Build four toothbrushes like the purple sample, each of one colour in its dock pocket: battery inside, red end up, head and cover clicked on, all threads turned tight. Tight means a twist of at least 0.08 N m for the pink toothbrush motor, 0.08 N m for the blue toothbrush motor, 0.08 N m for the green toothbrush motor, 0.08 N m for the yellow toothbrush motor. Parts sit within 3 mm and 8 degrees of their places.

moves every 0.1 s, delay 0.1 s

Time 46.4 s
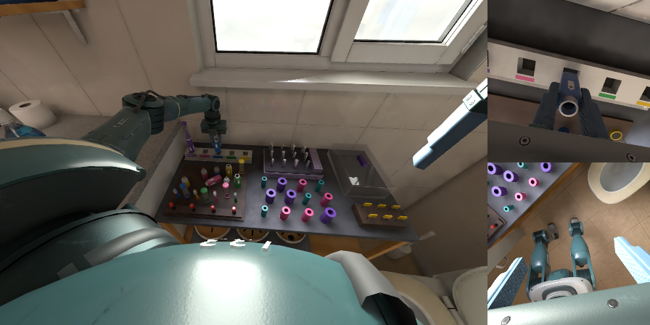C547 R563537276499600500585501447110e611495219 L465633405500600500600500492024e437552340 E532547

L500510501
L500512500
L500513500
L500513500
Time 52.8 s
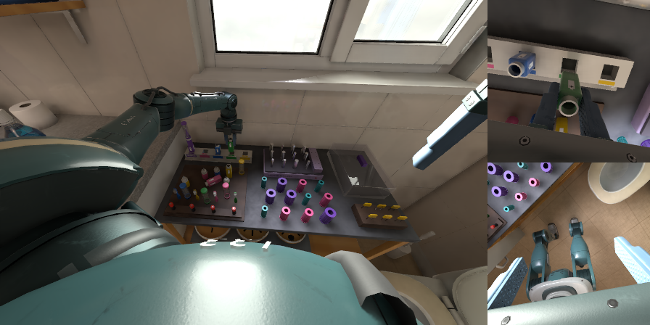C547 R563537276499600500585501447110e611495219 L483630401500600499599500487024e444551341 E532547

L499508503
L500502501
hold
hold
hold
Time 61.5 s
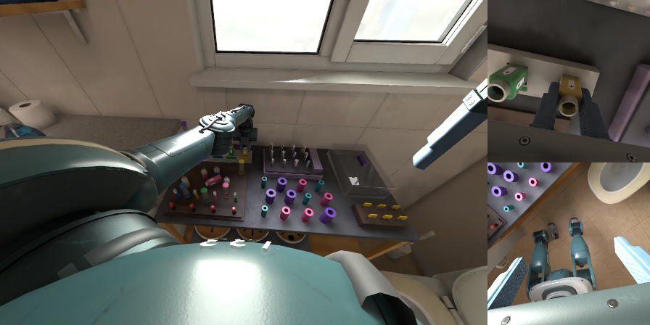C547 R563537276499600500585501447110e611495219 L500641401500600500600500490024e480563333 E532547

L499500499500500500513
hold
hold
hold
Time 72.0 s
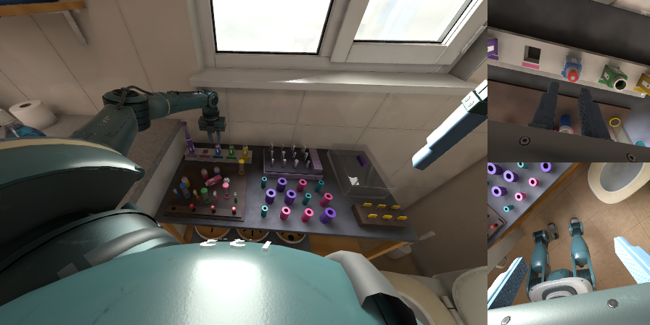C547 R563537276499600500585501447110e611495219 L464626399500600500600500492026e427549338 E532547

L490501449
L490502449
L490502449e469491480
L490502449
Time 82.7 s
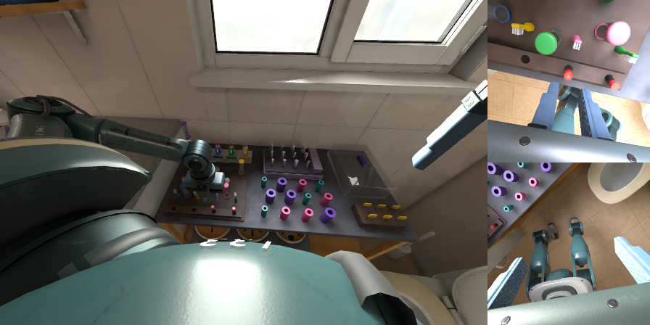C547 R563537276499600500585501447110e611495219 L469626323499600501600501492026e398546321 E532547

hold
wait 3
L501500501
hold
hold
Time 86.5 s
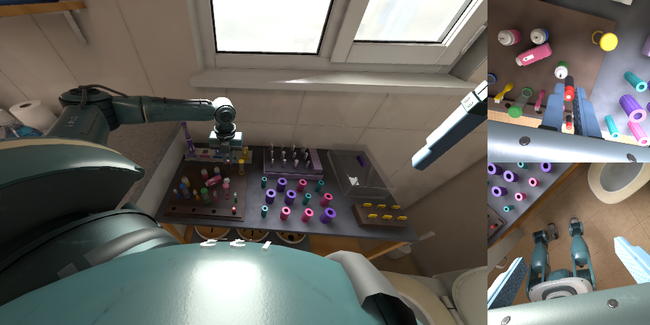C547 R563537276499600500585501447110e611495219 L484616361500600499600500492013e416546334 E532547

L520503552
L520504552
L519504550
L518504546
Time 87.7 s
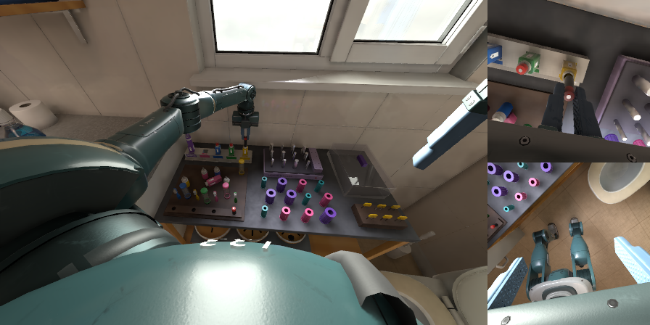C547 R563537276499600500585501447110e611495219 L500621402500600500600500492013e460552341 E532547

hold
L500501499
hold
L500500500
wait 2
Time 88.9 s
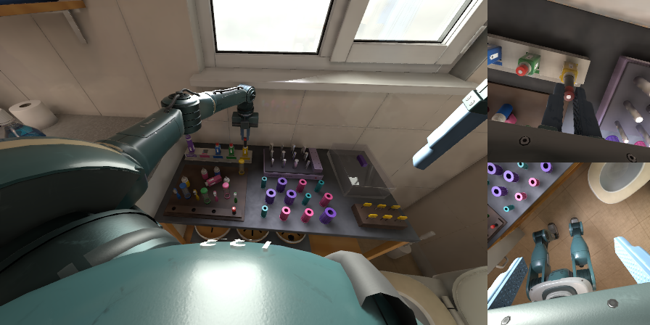C547 R563537276499600500585501447110e611495219 L500622402500600500600500492013e460553341 E532547

L500505500
L500505500
L500506500
L500506500
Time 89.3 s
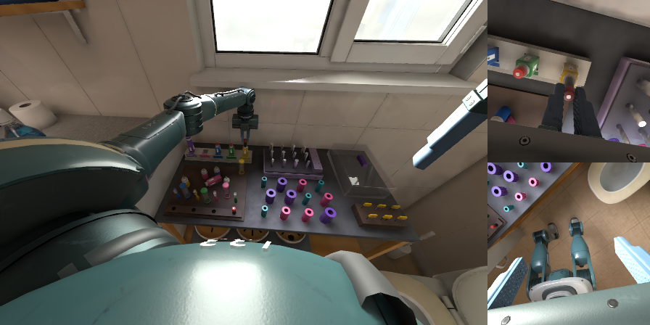C547 R563537276499600500585501447110e611495219 L500625402500600500600500492013e461554340 E532547

L500506500
L500506500
L500506500
L500505500
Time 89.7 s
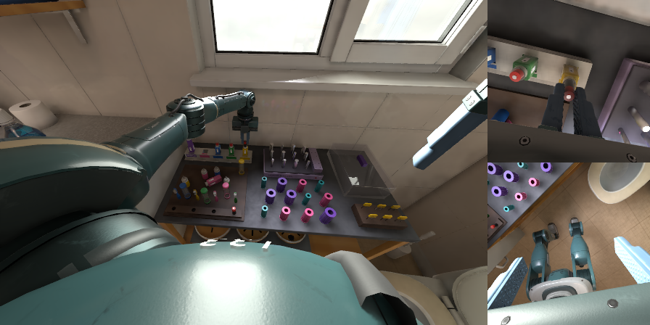C547 R563537276499600500585501447110e611495219 L500627402500600500600500492013e462555340 E532547

L500505500
L500505500
L500506500
L500506500
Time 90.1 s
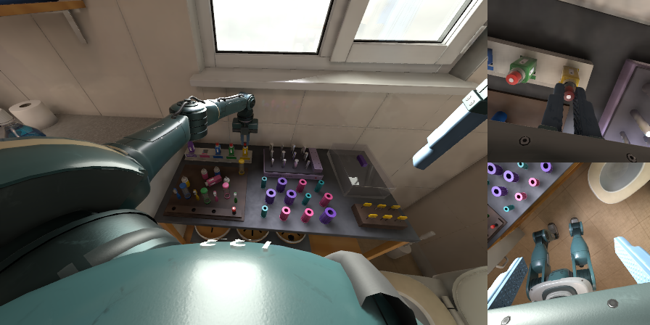C547 R563537276499600500585501447110e611495219 L500630402500600500600500492013e464557339 E532547

L500506500
L500505500
L500500500
hold
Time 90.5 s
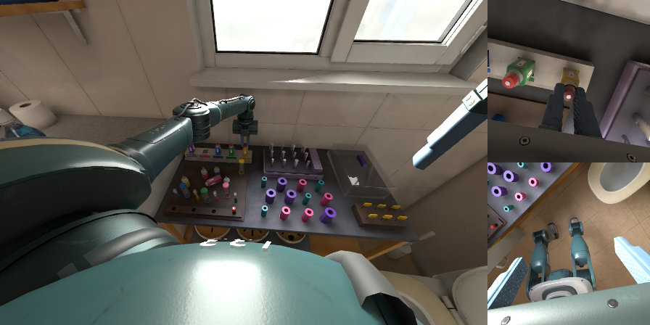C547 R563537276499600501585501447110e611495219 L500632402500600500600500492013e465558339 E532547

hold
hold
hold
hold
L500500500500500500524
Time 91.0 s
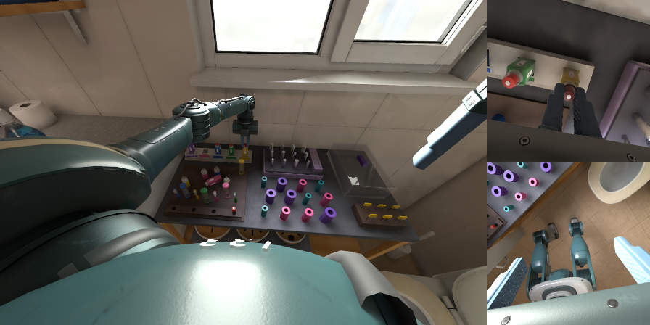C547 R563537276499600500585501447110e611495219 L500632402500600500600500492013e465558339 E532547

hold
hold
hold
hold
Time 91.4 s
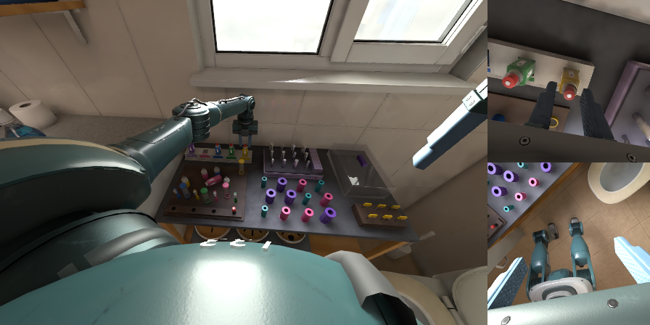C547 R563537276499600500585501447110e611495219 L500632402500600500600500492037e465558339 E532547

hold
hold
L498492498
L494481495500499500500
L486478488500496500500
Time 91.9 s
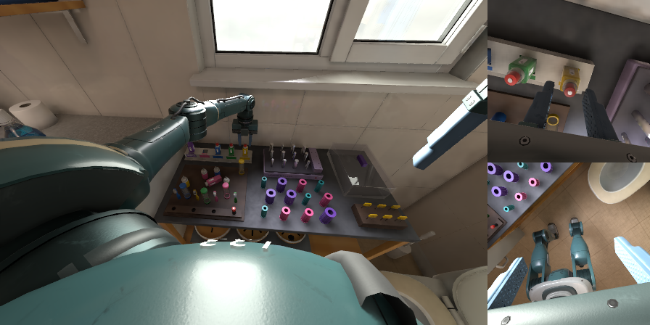C547 R563537276499600500585501447110e611495219 L499628401500600500600500492037e459556340 E532547

L477485478500493500500
L471492471500492500500
L468494467500491499500
L466494466499490499500e445491488
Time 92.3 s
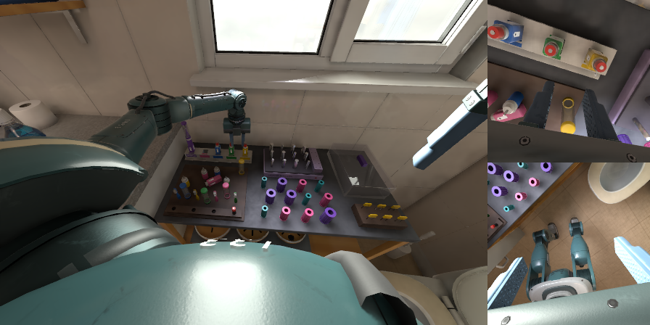C547 R563537276499600500585501447110e611495219 L489623392500600501600500502037e441553340 E532547

L465496465499490500500e451490486
L466498466499490500500
L468499467499490500500
L471503471499491500500
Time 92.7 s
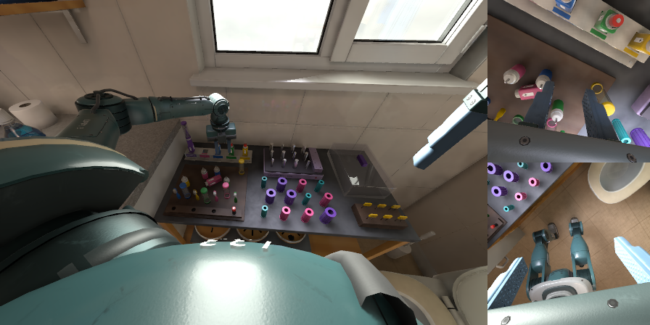C547 R563536276499600500585501447110e611495219 L474621377500600501599500517037e418549334 E532547

L480510481499493500500
L489513490499495500500
L496508496
hold
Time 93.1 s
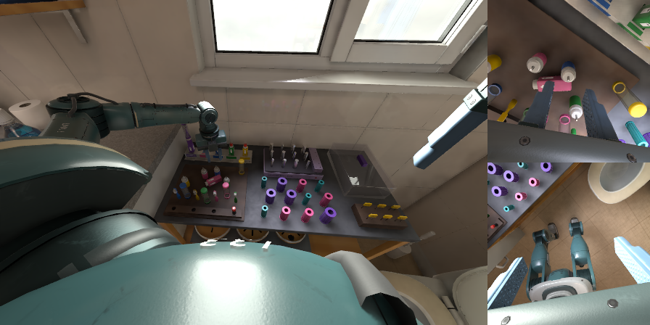C547 R563536276499600500585501447110e611495219 L467625370500600500597500526037e408549329 E532547

hold
L501515500
L501529499
L500537499
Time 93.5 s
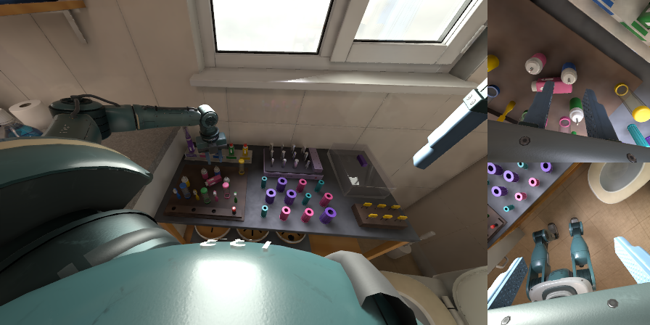C547 R563536276499600501585501447110e611495219 L467629370500600500597500526037e409550329 E532547

L499537500
L500532500
L500523500e508506503
L500512500
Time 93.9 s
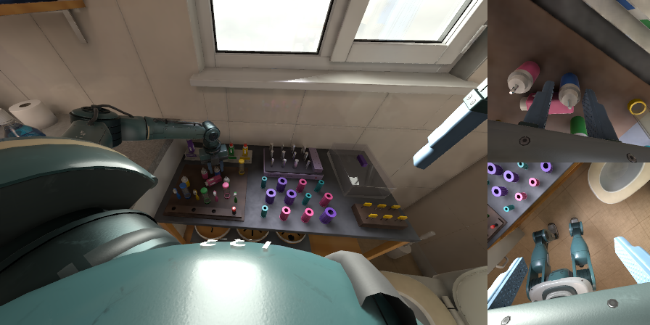C547 R563536276499600500585501447110e611495219 L467643370500600499597500526037e413555330 E532547

hold
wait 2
L500500500
L500500500500500500486
hold
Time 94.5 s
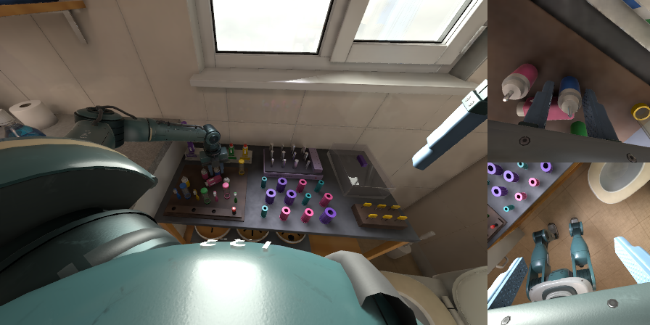C547 R563537276499600500585501447110e611495219 L467645370500600500597500526037e414556330 E532547

hold
hold
L500498500500499500500
L500486502500496500500
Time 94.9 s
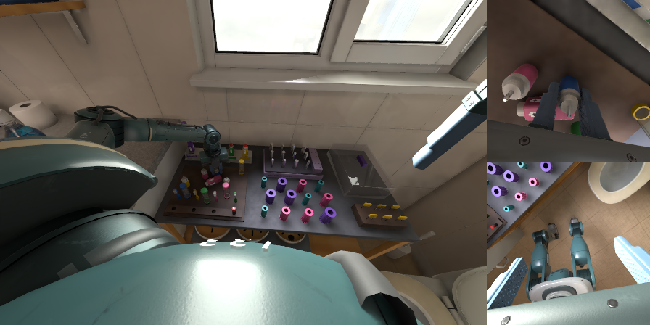C547 R563537276499600500585501447110e611495219 L467645370500600500596500526025e414556330 E532547

L500474506500492500500
L499473512500482500500
L499477519500471500500
L499480522500466500500
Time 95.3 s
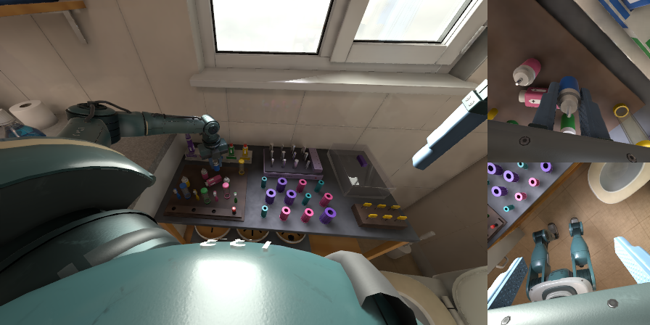C547 R563537276499600501585501447110e611495219 L467636374500600500589500545025e412553330 E532547

L500480523500465500500
L499480522500466500500
L499480522501466500500e508493506
L499481522501466500500
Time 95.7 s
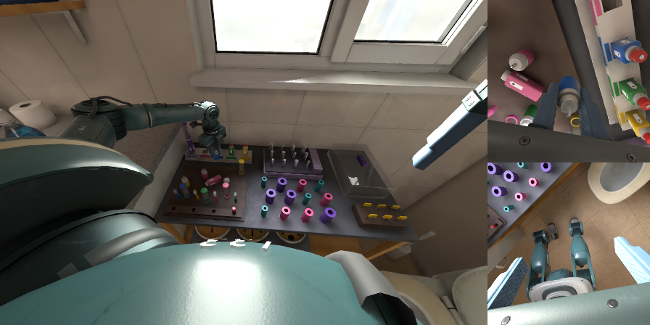C547 R563537276499600500585501447110e611495219 L467627383500600500556500583025e415552332 E532547

L498482523500466500500
L499486524500466500500
L499490525500466500500
L499494528501465500500
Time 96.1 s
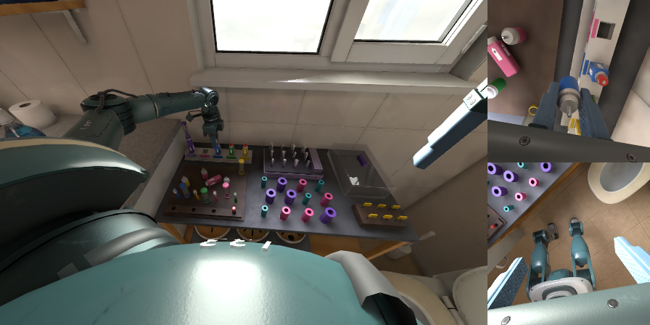C547 R563536276499600501585501447110e611495219 L466620393500600500508500600025e420550335 E532547

L498498528501466500500
L499505522500471500500
L499510514500477500500
L499509507501487500500
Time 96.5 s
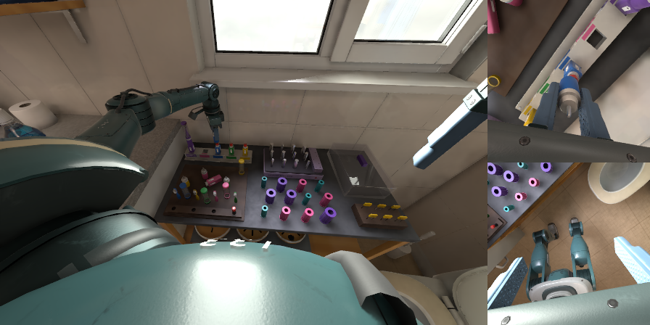C547 R563536276499600501585501447110e611495219 L466621404500600499462501593025e431552338 E532547

L499503503501496500500
hold
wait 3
L500501500
L501502500
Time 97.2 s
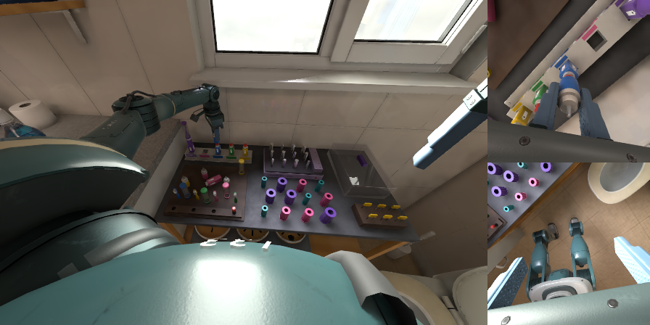C547 R563536276499600500585501447110e611495219 L465622405500600500456500590025e433553339 E532547

L501505500
L501508500
L500510500
L500510500
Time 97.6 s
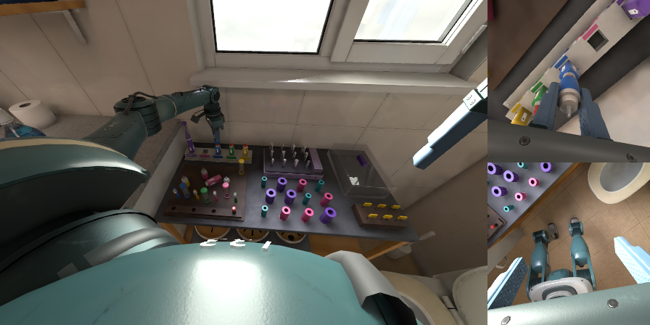C547 R563536276499600500585501447110e611495219 L466624405500600500456500590025e434554339 E532547

L499508500
L500506500
hold
hold
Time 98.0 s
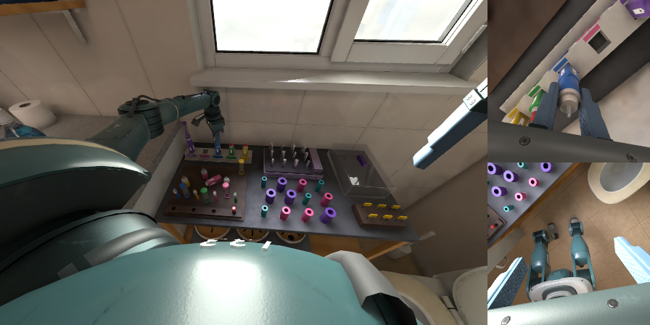C547 R563536276499600500585501447110e611495219 L466628405500600500456500590025e435555339 E532547

hold
L500502500500508500495e501497501
L500502500500518500500
L500502500500533501500
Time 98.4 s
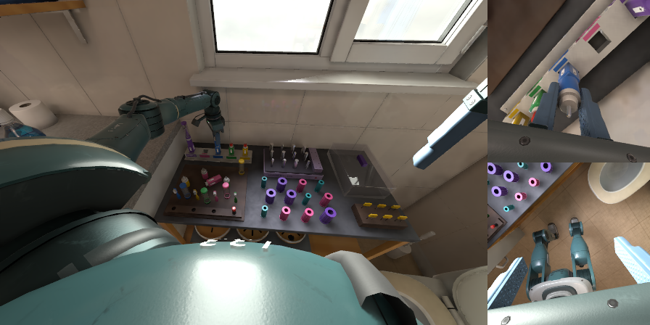C547 R563537276499600501585501447110e611495219 L466628405500600500460500591025e435555339 E532547

L500502500500546501500
L500502500500553501500
L499501500500555500500
L499501500500555500500e499499501
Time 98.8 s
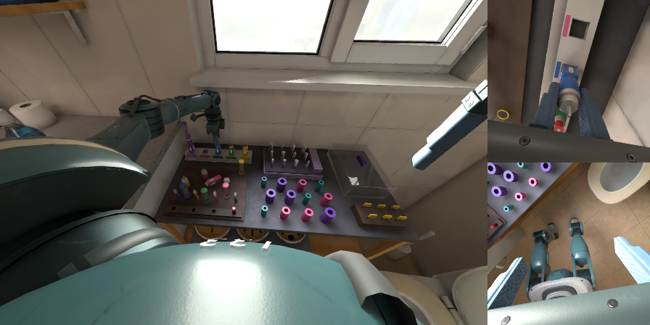C547 R563537276499600500585501447110e611495219 L466628405500600500519500598025e435555339 E532547

L500501501500556501500
L500501501500555501500
L500501501500554500500
L500501501500554500500e500498500
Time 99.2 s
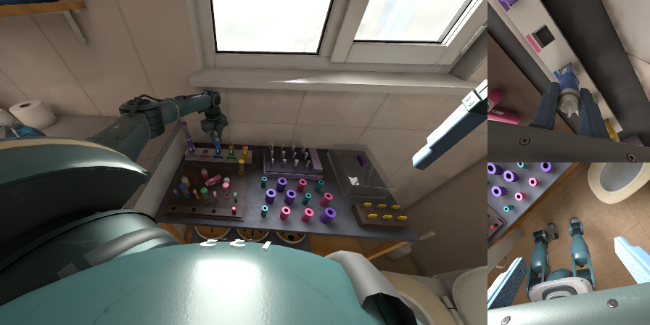C547 R563537276499600500585501447110e611495219 L466628405500600500584500554025e436555339 E532547

L500501501501555500500
L500501501501555500500
L500501501500554500500
L500501500500554501500
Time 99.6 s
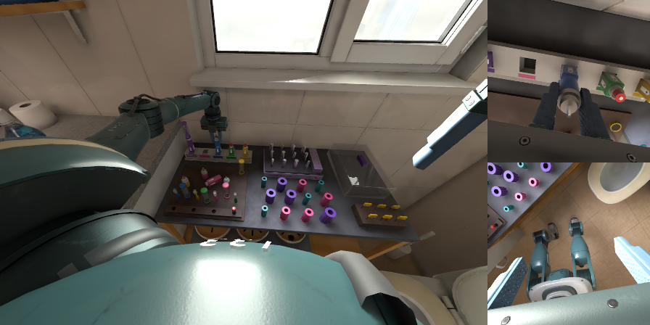C547 R563537276499600500585501447110e611495219 L466628405500600500597500477025e435555339 E532547

L501501500501555501500e498498500
L500501500500555500500
L500501501500555500500
L501501500500554500500
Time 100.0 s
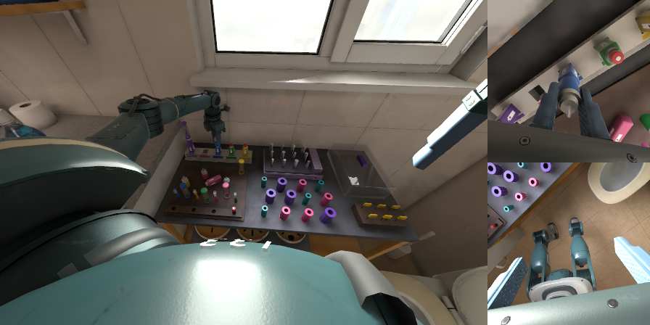C547 R563537276499600501585501447110e611495219 L466628405500600500551500414025e435555339 E532547

L501501500500554500500
L501501500500555500500e500499500
L501500500500555500500
L500500500500555500500
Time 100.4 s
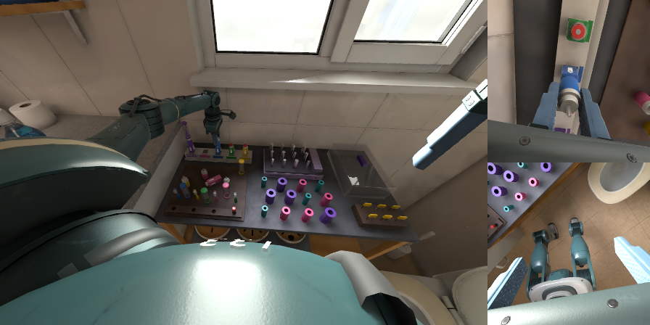C547 R563537276499600500585501447110e611495219 L466628405500600500474500404025e435555339 E532547

L500500500500554500500
L500500500500554500500e500499501
L501500500500551500500
L501500500500532500500
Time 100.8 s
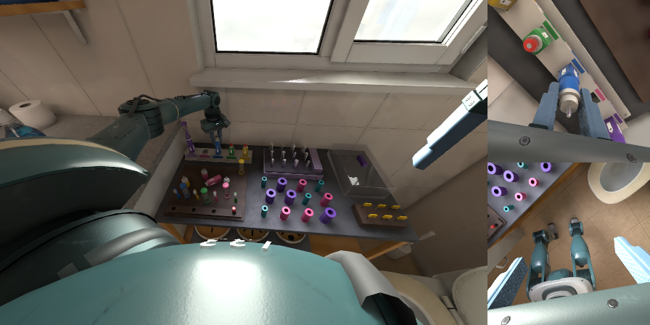C547 R563537276499600500585501447110e611495219 L466628405500600500412500452025e435555339 E532547

hold
L500500500500502500500
hold
hold
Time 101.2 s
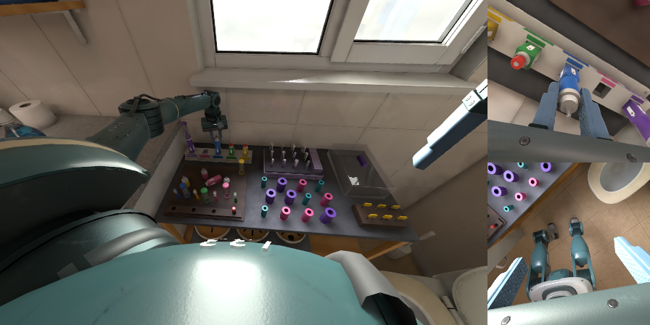C547 R563537276499600500585501447110e611495219 L466628405500600500402500479025e435555339 E532547

L500500500500494499510
L500500500500486499509
L499500499500470500500
L499500500500455500500e500498500
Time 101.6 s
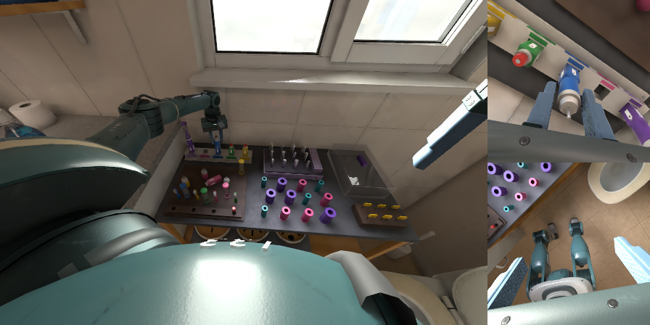C547 R563537276499600500585501447110e611495219 L466628405500600500405500470035e435555339 E532547

L500500500500447499500
L500500500500445499500
L499501500500445500500
L500500500500444500500e500498501
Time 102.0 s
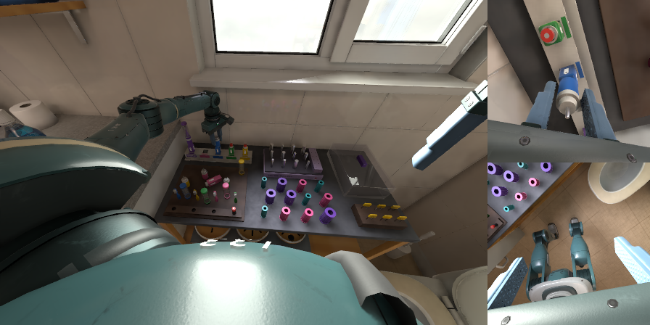C547 R563537276499600500585501447110e611495219 L466629405500600500448500414034e435555339 E532547

L501500500500445500500
L500499500500445500500
L500500500500445499500
L500500500500445499500
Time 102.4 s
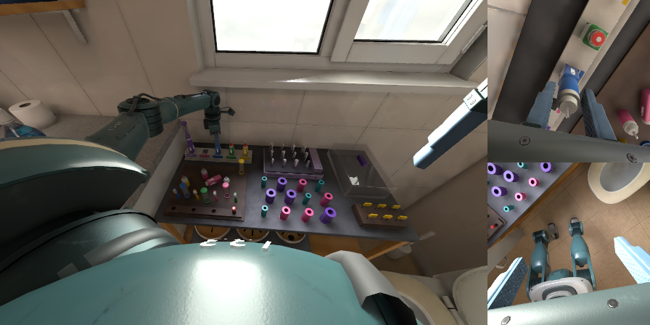C547 R563536276499600500585501447110e611495219 L466628405500600500527500404034e435554339 E532547

L500500500500445500500e501498500
L500500500500445500500
L500500500500445499500
L500501499500445499500
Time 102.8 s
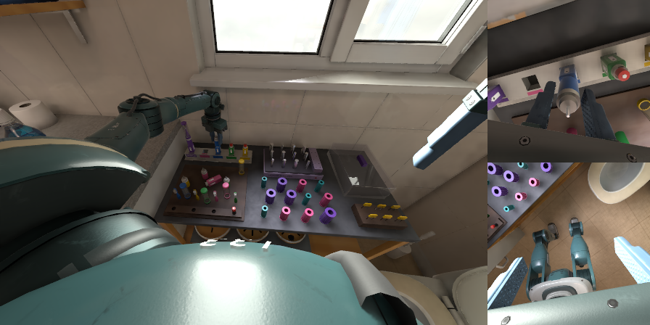C547 R563537276499600500585501447110e611495219 L466628405500600500593500462034e435555339 E532547

L500500500500445500500
L500500500500445500500e501498501
L500500500500445500500
L500499500500445499500
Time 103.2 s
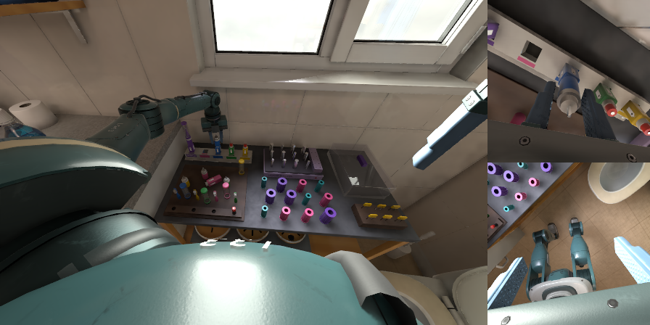C547 R563537276499600500585501447110e611495219 L466628405500600500595500532034e435555339 E532547

L500500500500445499500
L499501500500445500500
L500500500500446500500e501498501
L500500500500445500500
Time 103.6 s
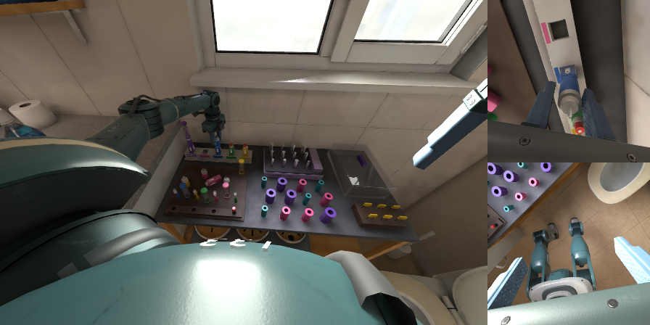C547 R563536276499600500585501447110e611495219 L466628405500600500542500591034e435555339 E532547

L500499500501445500500
L500501500500449500500
L500500500500468500500
L500500500500488500500
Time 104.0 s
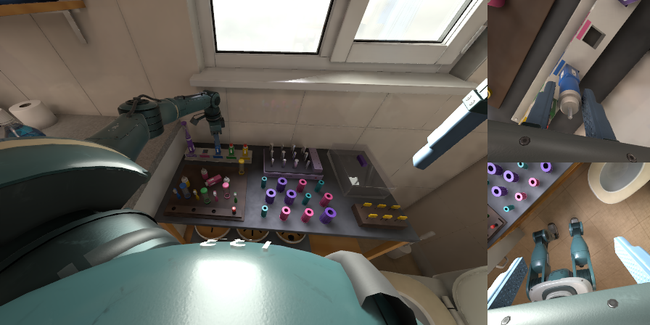C547 R563537276499600500585501447110e611495219 L465628405500600500466500594034e435555339 E532547

hold
L500500500
L500500500500501500487
L500500500500508500500
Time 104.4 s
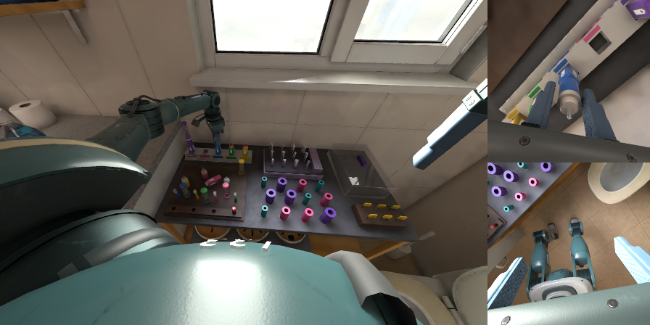C547 R563537276499600500585501447110e611495219 L466628405500600500456500590034e435555339 E532547

L500500500500517500500
L500500500500533500500
L500500500500546500500e500497501
L500500500500553500495
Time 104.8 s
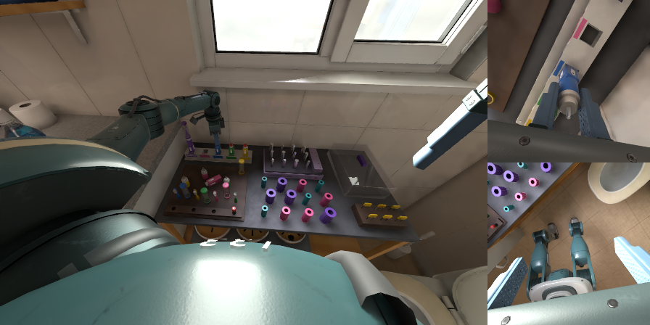C547 R563537276499600500585501447110e611495219 L465628405500600500500500600025e435555339 E532547

L501500500500555500500
L501500500500555501500
L501500500500554501500
L500500500500555500500
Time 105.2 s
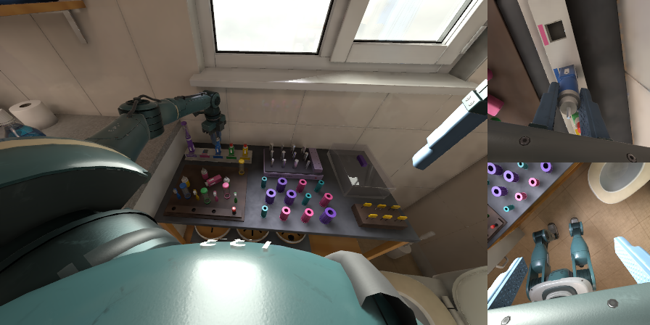C547 R563537276499600500585501447110e611495219 L466628405499600500564500577025e435555339 E532547

L500500500499555500500e501497500
L500500500499554500500
L500499499500554501500
L500500499500555501500
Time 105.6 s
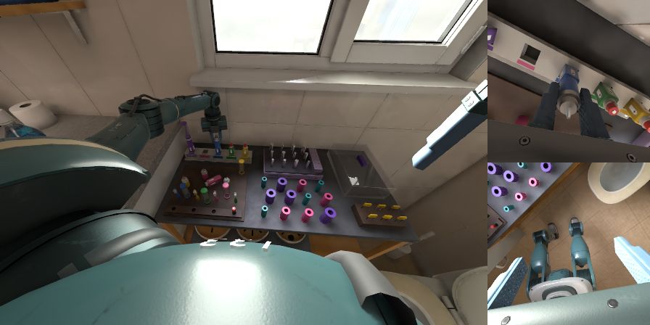C547 R563537276499600500585501447110e611495219 L466629405500600500600500507025e435555339 E532547

L500500499499555500500
L500500500499554500500
L500499500500554501500e500497501
L500499499500555501500
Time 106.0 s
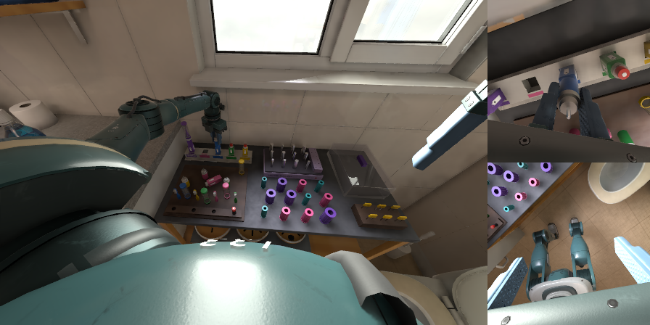C547 R563537276499600500585501447110e611495219 L466629405500600500567500426025e435555339 E532547

L499499500500554501500
L499500500500554501500
L499500500499554501500
L499500500500555501500e501497502
